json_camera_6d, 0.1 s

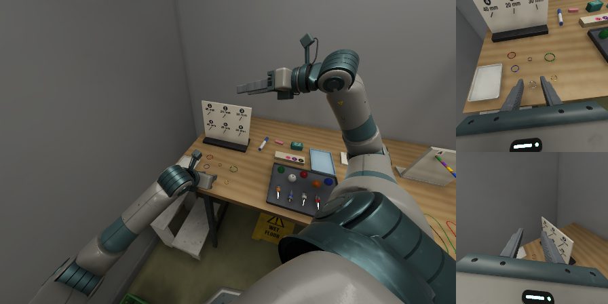R 62 -212 521, -72 -13 68, 69 -20 69, 48. L -83 104 670, 24 9 97, 94 22 -25, 46. Camera 572, 0 -76 -66
{"right": {"position": [0.062, -0.212, 0.521], "rotation": [-0.047, -0.973, -0.228, 0.693, -0.196, 0.694], "gripper": 0.048}, "left": {"position": [-0.083, 0.104, 0.670], "rotation": [0.236, -0.971, 0.037, 0.942, 0.220, -0.255], "gripper": 0.046}}

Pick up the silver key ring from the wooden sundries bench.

{"right": {"position": [0.062, -0.212, 0.521], "rotation": [-0.047, -0.973, -0.228, 0.693, -0.196, 0.694], "gripper": 0.048}, "left": {"position": [-0.083, 0.106, 0.674], "rotation": [0.236, -0.971, 0.037, 0.942, 0.220, -0.255], "gripper": 0.046}}
